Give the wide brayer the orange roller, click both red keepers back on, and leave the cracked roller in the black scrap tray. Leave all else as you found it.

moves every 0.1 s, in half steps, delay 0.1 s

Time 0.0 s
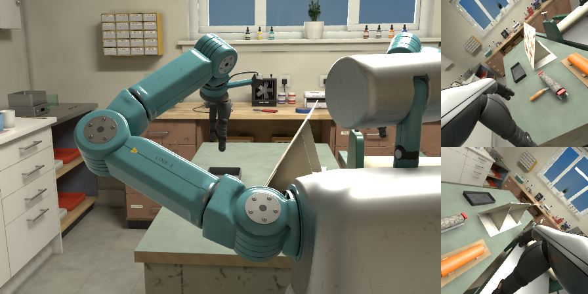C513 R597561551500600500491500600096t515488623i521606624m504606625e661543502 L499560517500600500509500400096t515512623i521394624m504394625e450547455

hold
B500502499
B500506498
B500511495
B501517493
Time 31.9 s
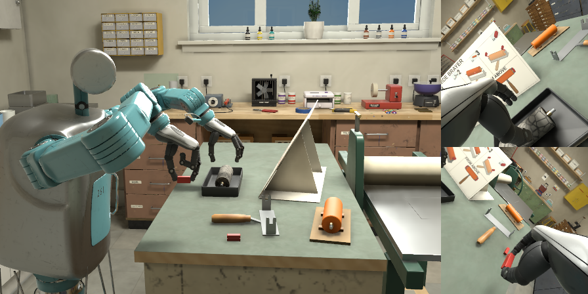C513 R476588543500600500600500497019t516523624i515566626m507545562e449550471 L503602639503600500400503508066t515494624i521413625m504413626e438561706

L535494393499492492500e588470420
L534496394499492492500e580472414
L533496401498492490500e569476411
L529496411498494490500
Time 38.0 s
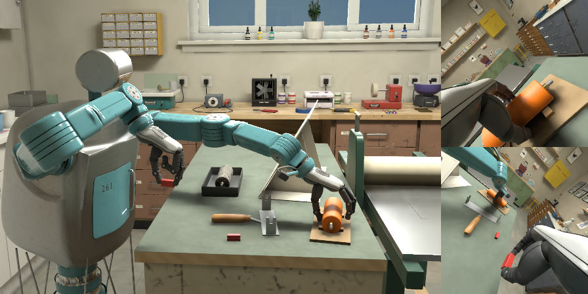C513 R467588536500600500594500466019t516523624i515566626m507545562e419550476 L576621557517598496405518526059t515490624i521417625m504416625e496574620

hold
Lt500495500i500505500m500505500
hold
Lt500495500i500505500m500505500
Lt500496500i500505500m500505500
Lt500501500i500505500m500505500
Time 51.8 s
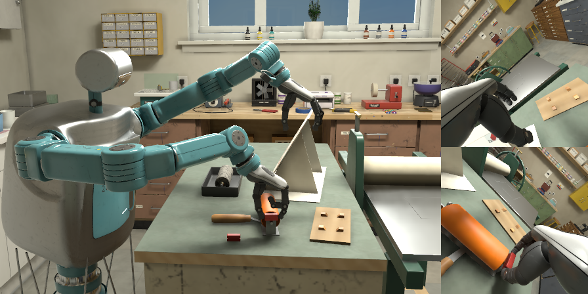C513 R532614541500600500600500498020t515522625i516569625m506543574e448570498 L556565586500600500400500502068t515495625i521412626m504412626e495541645

Rt500504499i500498499
Rt501511498i501492498m500500498
Rt501517496i502487496m500500497
Ri502486496m500500497
Rm500500497
R500498500t501515497m500500497
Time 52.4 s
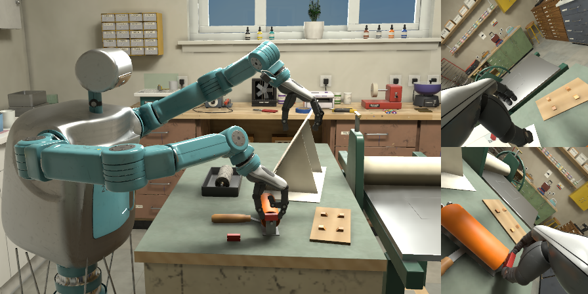C513 R532614541500600500600500498017t516523624i516567625m507543571e448570498 L556565586500600500400500502068t515495625i521412626m504412626e495541645

R500496500m500500497
R500494500m500500497
R500492500
R500490500m500500497
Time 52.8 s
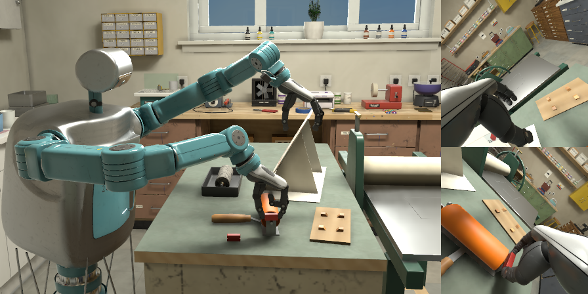C513 R532614541500600500600500498017t516524624i516567625m507543567e448569498 L557565586500600500400500502068t515495625i521412626m504412626e495541645

hold
Rm500500497
hold
hold
R500502500t500508499i500493499
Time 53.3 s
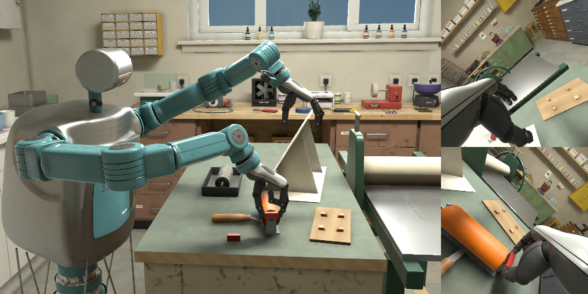C513 R532613541500600500600500498017t516524624i516567625m507543564e448569498 L556565586500600500400500502068t515495625i521412626m504412626e495541645

R500506500t501500500i500499500m500500501
R500506500t500499500i500501500
R500502500t500498500i500501500
Rt500498500i500502500
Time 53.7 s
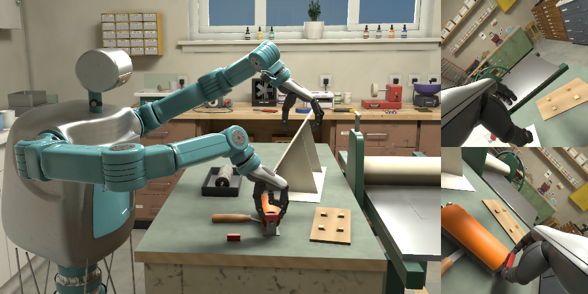C513 R532614541500600500600500498020t515522625i516569625m507543564e448569498 L556565586500600500400500502068t515495625i521412626m504412626e495541645

R500498500t500497500i500502500
R500484500t500492500i500509500m500500504
R497468500t500491500i500511500m500500506
R487466497m500500506
R472472492m500500505
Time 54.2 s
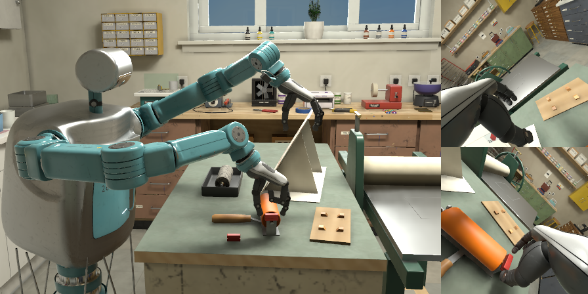C513 R532611541500600500600500498030t515515625i515577625m507543568e448568498 L556565586500600500400500502068t515495625i521412626m504412626e495541645

R447486485m500500504
R428498480500502500500
R419506477
R423510478
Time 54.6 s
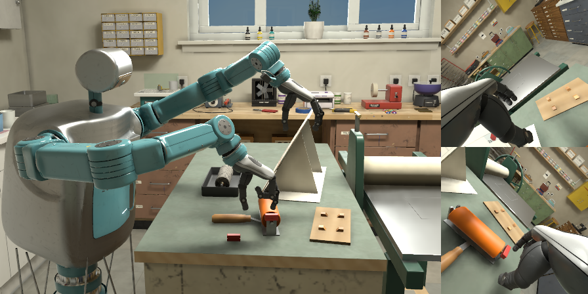C513 R522607538501600500600499498036t515512625i515581625m507543573e442566490 L556565586500600500400500502068t515495625i521412626m504412626e495541645

R439524484500502503500
R461538490
R481542494
R493536499
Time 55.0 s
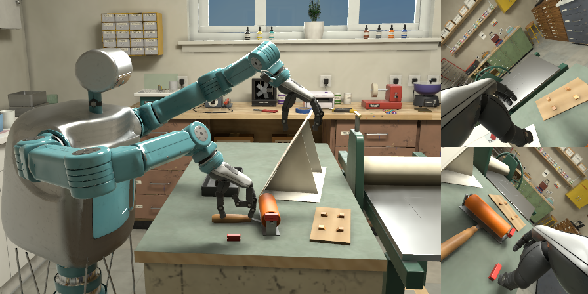C513 R509612535501600500600499496036t515511625i515581625m507543574e434568482 L556565586500600500400500502068t515495625i521412626m504412626e495541645

R498520499
hold
hold
hold
R500516500500502500500t500505500i500495500e498500499
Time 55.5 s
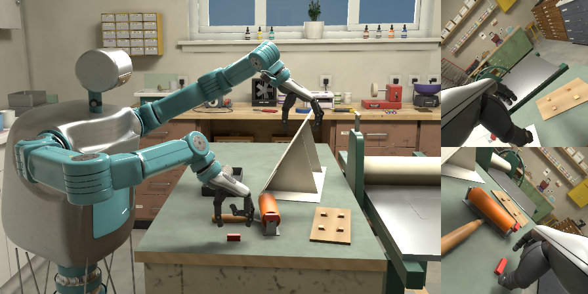C513 R508616534500600500600500496036t515511625i515581625m507543574e433570481 L556565586500600500400500502068t515495625i521412626m504412626e495541645

R498530499
R497534500t500505500i500495500
R500532500t500504500i500495500
R500522500t500504500i500495500
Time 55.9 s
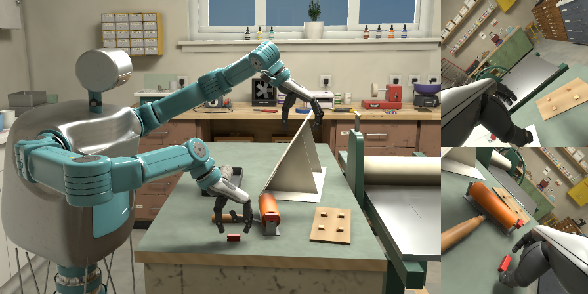C513 R507621534500600500600500495030t515516625i516577625m507543574e433572481 L556565586500600500400500502068t515495625i521412626m504412626e495541645

R500512500t500504500i500496500
Rt500504500i500496500
Rt500505500i500496500
Rt500505500i500496500
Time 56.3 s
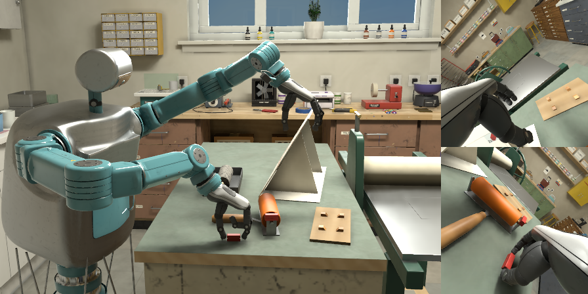C513 R508624534500600500600500495023t515520625i516571625m507543574e433574481 L556565586500600500400500502068t515495625i521412626m504412626e495541645

Rt500505500i500496500
Rt500502499i500498499
Rt500507498i500493498m500500499
R500496500t500512497i501489497m500500497
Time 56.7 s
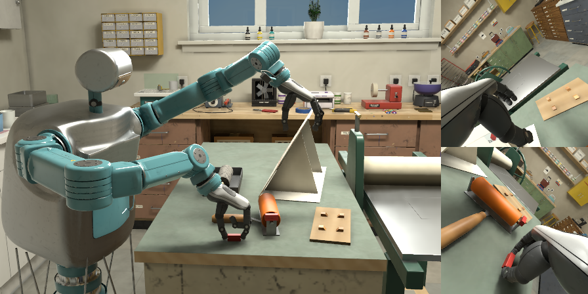C513 R508624534500600500600500495019t516523625i515569625m507543574e433574481 L556565586500600500400500502068t515495625i521412626m504412626e495541645

R500478500t501513497i502488497
R500454503i502488497m500500497
R505434510m500500497
R511424520m500500497
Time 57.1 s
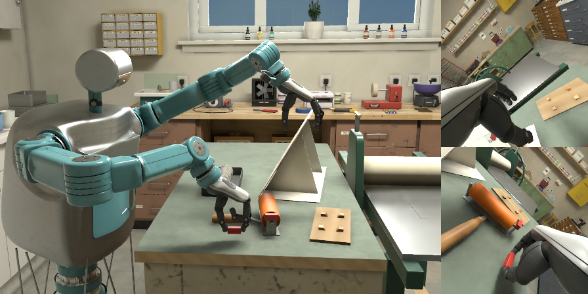C513 R508618535500600500600500495017t515524624i516568625m507543570e433571481 L556565586500600500400500502068t515495625i521412626m504412626e495541645

R521438542m500500497
R530460563
R538482581m500500497
R545496589500498500500
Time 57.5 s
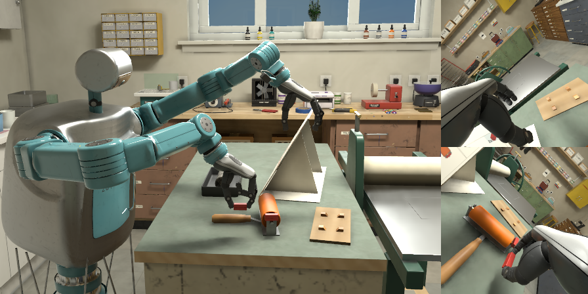C513 R513607545500600500600500495017t515524624i516568625m507543567e440565488 L556565586500600500400500502068t515495625i521412626m504412626e495541645

R545502592m500500497
R545504592500498497500
R545504592500498497500
R543504591501498498500m500501499
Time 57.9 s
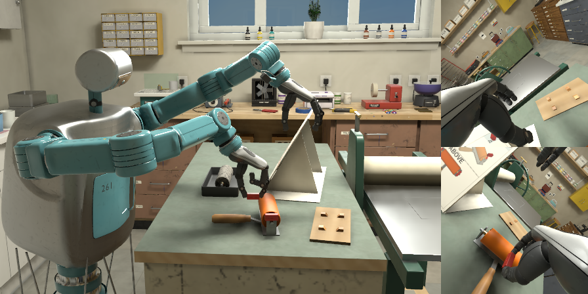C513 R522607564500600500600500497017t515524624i516568625m507543564e452564505 L556565586500600500400500502068t515495625i521412626m504412626e495541645

R541504584501498498500
R535502573
R527502555
R520502538
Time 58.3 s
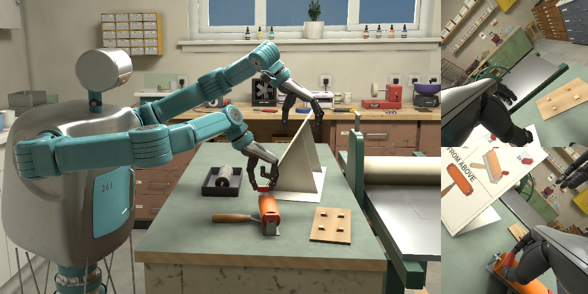C513 R530607580499600500600501498017t515524624i516568625m507544563e459564524 L556565586500600500400500502068t515495625i521412626m504412626e495541645

R510502519
R503500505
hold
hold
R502514501500496500500
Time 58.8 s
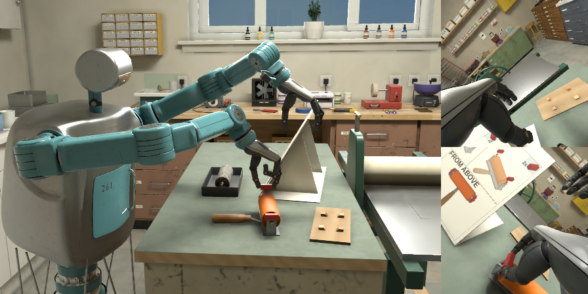C513 R532608585500600500600500498017t515524624i516568625m507544563e460564530 L556565586500600500400500502068t515495625i521412626m504412626e495541645

R500528503
R500526503500498500500
R500514500
R500506497
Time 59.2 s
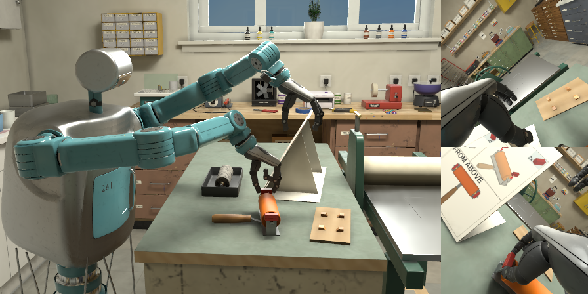C513 R532611585500600500600500500017t515524624i516568625m507544563e460566529 L556565586500600500400500502068t515495625i521412626m504412626e495541645

R499504492
R499504489
R501504490
R502504494
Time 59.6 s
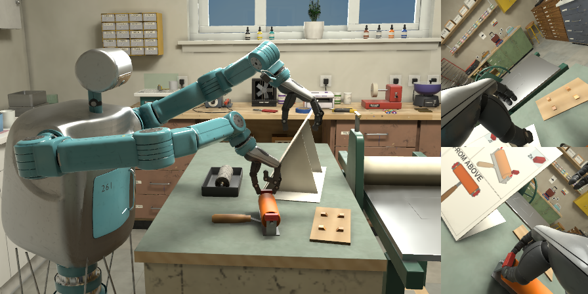C513 R532612584501600500600499500017t516525624i516568625m507544563e460567528 L556565586500600500400500502068t515495625i521412626m504412626e495541645

R504504501
R499504504
R495506503
R499506502
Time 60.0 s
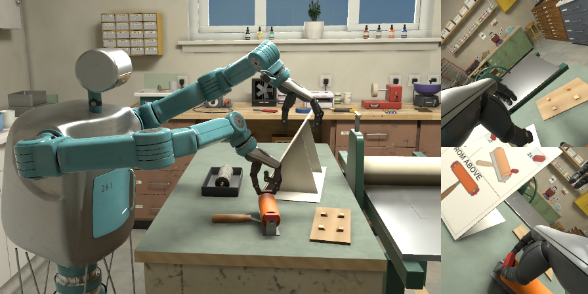C513 R533612584500600500600500500017t516524624i516568625m507544563e460567528 L556565586500600500400500502068t515495625i521412626m504412626e495541645

hold
hold
hold
R500498500
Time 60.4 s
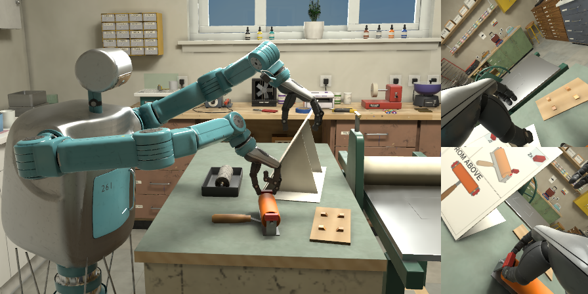C513 R532612584501600500600499500017t515525624i516568625m507544563e460567528 L556565586500600500400500502068t515495625i521412626m504412626e495541645

R500490500
R502478501
R502472501
R499480502
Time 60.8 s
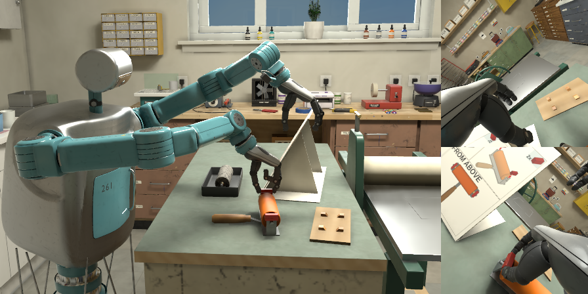C513 R533610584500600500600500500017t515525624i516568625m507544563e460566529 L556565586500600500400500502068t515495625i521412626m504412626e495541645

hold
hold
hold
R500514503
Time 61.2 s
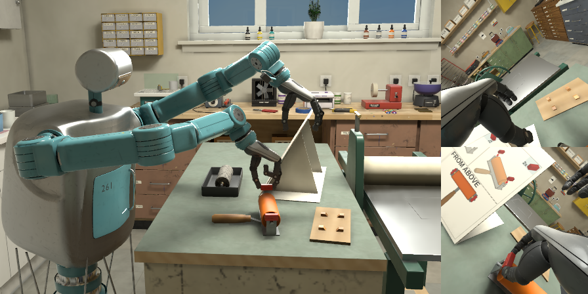C513 R532608585500600500600500500017t515525624i516568625m507544563e459564529 L556565586500600500400500502068t515495625i521412626m504412626e495541645

R500528506
R500526506500498500500
R500514503
R500506497500500500500
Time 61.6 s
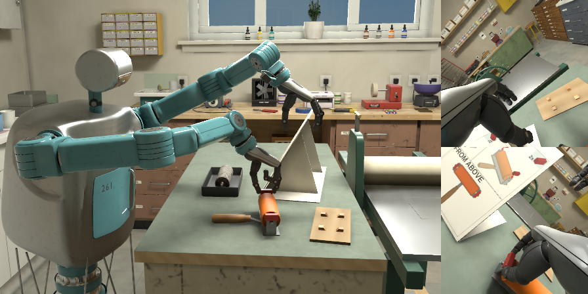C513 R533612585500600500600500501017t515525624i516568625m507544563e460566529 L556565586500600500400500502068t515495625i521412626m504412626e495541645

R499504492
R499504489
R502504489
R502506494
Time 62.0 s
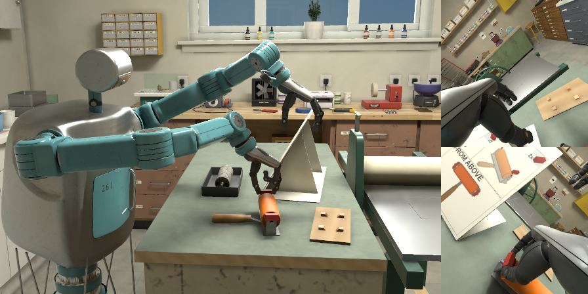C513 R532612584500600500600500501017t516525624i516568625m507544563e460566528 L556565586500600500400500502068t515495625i521412626m504412626e495541645

R503504503
R499504504
R496506502
R499506502
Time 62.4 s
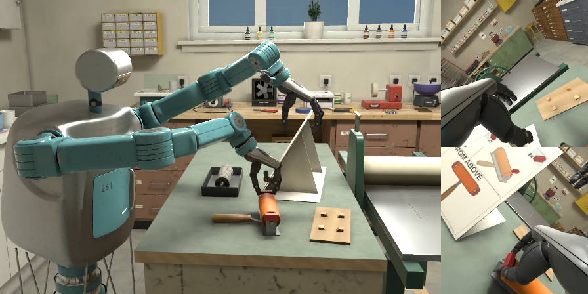C513 R532612584500600500600500500017t515525624i516568625m507544563e460567528 L556565586500600500400500502068t515495625i521412626m504412626e495541645

hold
R500506503
hold
hold
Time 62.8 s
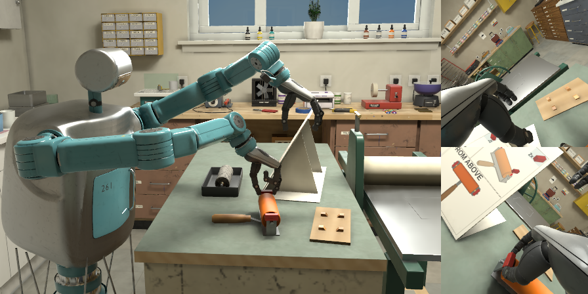C513 R532613584500600500600500500017t515525624i516568625m507544563e460567528 L556565586500600500400500502068t515495625i521412626m504412626e495541645

R500498500
R500490500
R500480500
R500472500
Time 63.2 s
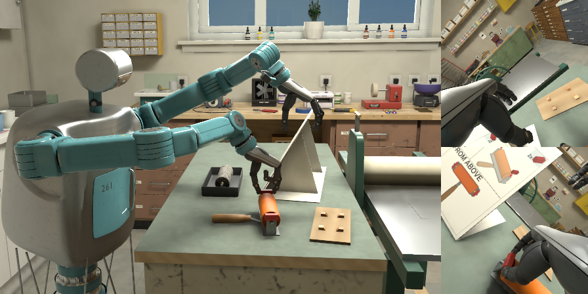C513 R532611584500600500600500500017t515525624i516568625m507544563e460566528 L557565586500600500400500502068t515495625i521412626m504412626e495541645

R499480502
hold
hold
hold
R501512496
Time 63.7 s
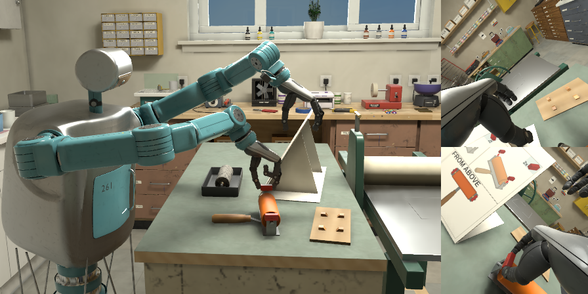C513 R532608584500600500600500500017t515525624i516568625m507544563e459564529 L556565586500600500400500502068t515495625i521412626m504412626e495541645

R501526493
R502526494
R501514498
R500506503
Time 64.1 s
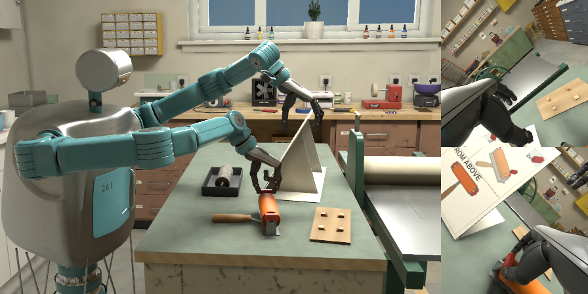C513 R533612583500600500600500500017t515525624i516568625m507544563e460566528 L556565586500600500400500502068t515495625i521412626m504412626e495541645

R499504507
R499504510
R501504511
R502504504
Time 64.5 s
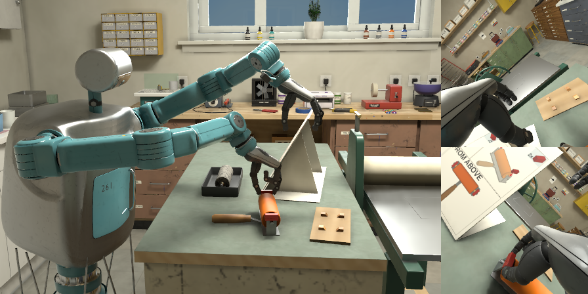C513 R533612584500600500600500500017t515525624i516568625m507544563e460566529 L556565586500600500400500502068t515495625i521412626m504412626e495541645

R503502497
R498502496
R494502498
R498502499
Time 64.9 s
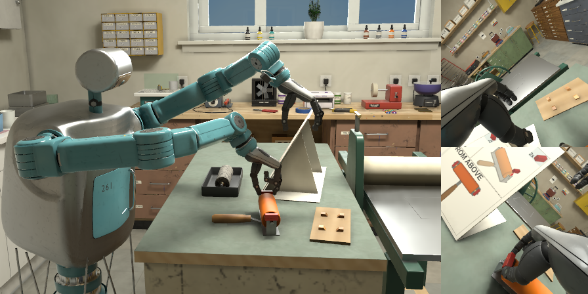C513 R533613585500600500600500500017t515524624i516568625m507544563e460567529 L556565586500600500400500502068t515495625i521412626m504412626e495541645

R501502498
hold
hold
hold
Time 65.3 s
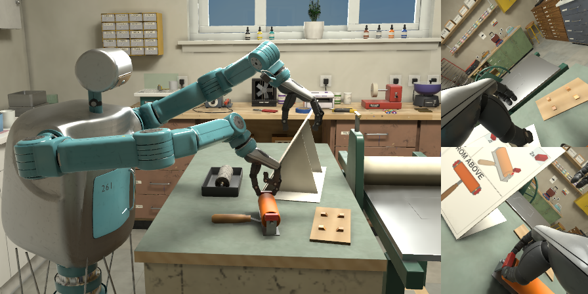C513 R532613585500600500600500500017t516524624i516568625m507544563e460567528 L556565586500600500400500502068t515495625i521412626m504412626e495541645

Rt501506499i500494499
R501502498t499500500i500499500
Rt500499500i500501500
R500500500t500499500i501502500
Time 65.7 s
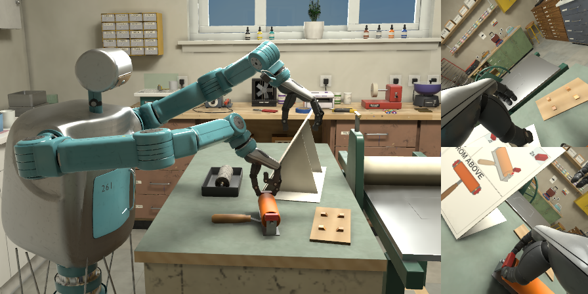C513 R532613584500600500600500500019t516523624i515569625m507544563e460567528 L556565586500600500400500502068t515495625i521412626m504412626e495541645

R500498500t500498500i500502500
R500496500t500498500i500503500
R502488501t500496500i500503500
R500480503500502500500i500503500m500499503
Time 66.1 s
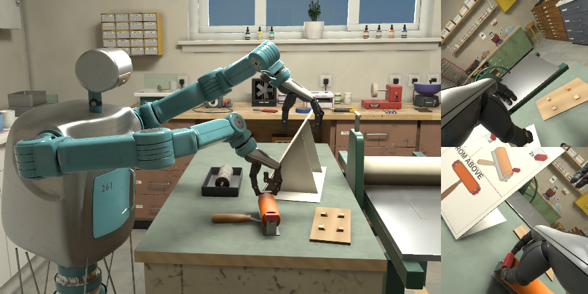C513 R533613584500600500600500500022t516521624i516571625m507544563e460567528 L556565586500600500400500502068t515495625i521412626m504412626e495541645

R495476503i500503500m500500506
R486478501t499498500m500499507
R469486497m500500506
R454496495i500501500m500500505
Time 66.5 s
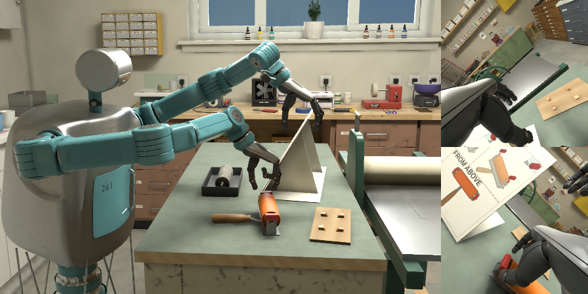C513 R530608585500600500600500499027t515518624i516575625m507543569e459564528 L556565586500600500400500502068t515495625i521412626m504412626e495541645

R463508497
R482518500m499500502
R494524500
R500524500m500500501
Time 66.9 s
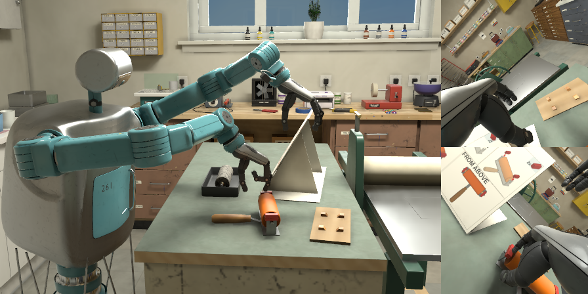C513 R524610584501600500600499499027t515517624i516575625m506543573e458564523 L556565586500600500400500502068t515495625i521412626m504412626e495541645

R498526499
R498528499i499502501
R498528499
R498524499
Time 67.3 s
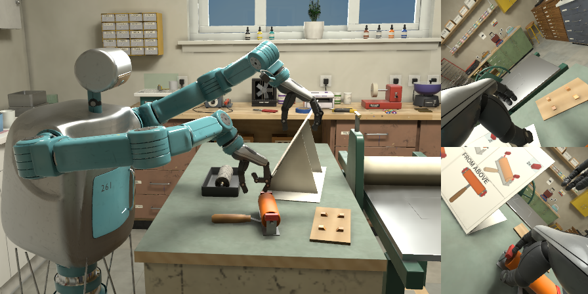C513 R524611584503600501600497500027t515517624i515575624m506544574e458564522 L556565586500600500400500502068t515495625i521412626m504412626e495541645

R498508499
R503492500i500503501
R521484500i500503501
R536482502i500501500
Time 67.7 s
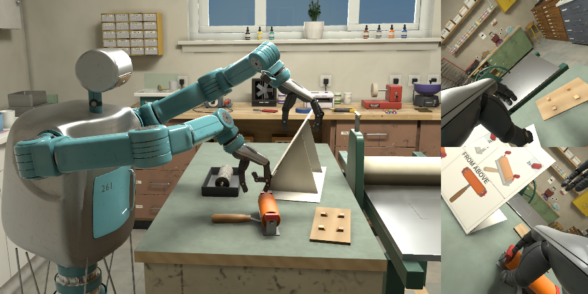C513 R525610584501600500600499500028t515517624i515577626m507544574e458564523 L557565586500600500400500502068t515495625i521412626m504412626e495541645

R538494502
R534508503i500499499
R520526501i500499500
R506536500
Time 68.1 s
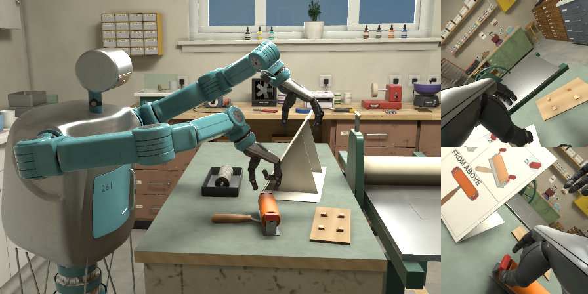C513 R532609585500600500600500500028t515517624i515577625m507544574e459564529 L556565586500600500400500502068t515495625i521412626m504412626e495541645

R499526502
R499510502
hold
hold
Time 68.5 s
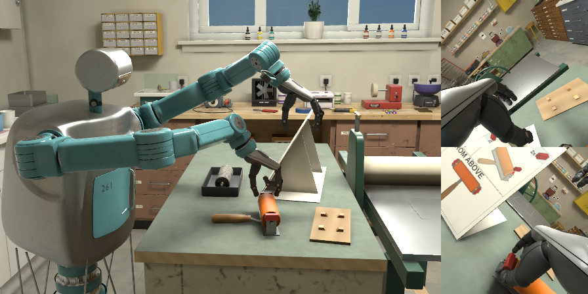C513 R532614585500600500600500500028t515517624i515576625m507544574e460567529 L556565586500600500400500502068t515495625i521412626m504412626e495541645

Rt500503500i500497500
Rt500505500i500494500
hold
Rt500504500i500494500
Rt500503500i500494500
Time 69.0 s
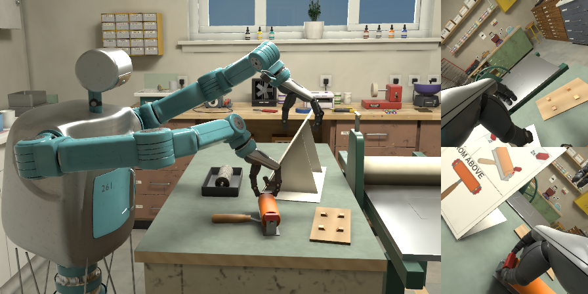C513 R532614585500600500600500500021t515522624i515571626m507544574e460567529 L556565586500600500400500502068t515495625i521412626m504412626e495541645

Rt500503500i500494500
Rt500499500i500498499
Rt500506499i501493498m500500499
Rt501512497i502487496m500500497
Rt501516497i502484496
Rm500500497
Rt501515497i502484496m500500497
